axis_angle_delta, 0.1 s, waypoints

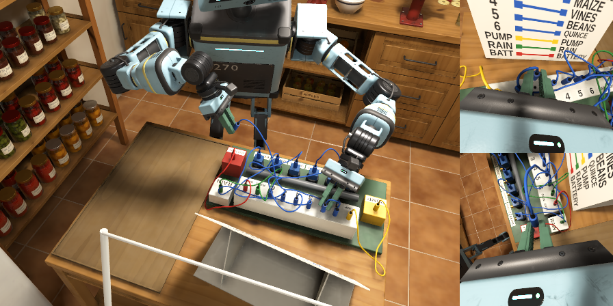R 513 2 263, 16 47 -87, 95 -32 0, 13. L 679 287 139, 65 -45 -62, -56 -83 1, 13. Base. Camera 1320 57 1023, -68 -5 -73, -8 100 1

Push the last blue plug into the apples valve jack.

right position: 0.0 0.0 0.0; rotation: -0.56 -0.36 0.74 0.9; gripper: 0.0
left position: -0.8 0.1 -0.6; rotation: -0.85 0.52 -0.07 0.4; gripper: 0.0
base: 0.0 0.0 0.0
